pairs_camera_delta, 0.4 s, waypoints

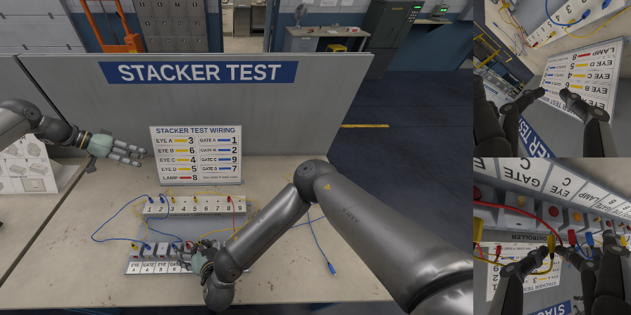R -132 317 663, -38 -4 92, -87 35 -35, 9, tips 0 -15 145, 23 85 142, 0 12 147, -23 77 145. L -362 -5 674, 72 31 62, -62 -9 78, 23, tips 0 21 145, 23 -102 129, 0 -19 147, -23 -99 133. Base. Head 0 45. Camera 790, 0 -70 -71

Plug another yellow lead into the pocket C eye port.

R: position x=+4 y=+6 z=+4 grip=-8 thumb thumb_x=+0 thumb_y=+8 thumb_z=-3 index index_x=+0 index_y=+0 index_z=+0 middle middle_x=+0 middle_y=-12 middle_z=-4 ring ring_x=+0 ring_y=+0 ring_z=+0 | L: position x=+0 y=+0 z=+0 grip=+1 thumb thumb_x=+0 thumb_y=+0 thumb_z=+0 index index_x=+0 index_y=+0 index_z=+0 middle middle_x=+0 middle_y=+0 middle_z=+0 ring ring_x=+0 ring_y=-3 ring_z=-3 | base forward=+0 left=+0 turn_left=+0.0
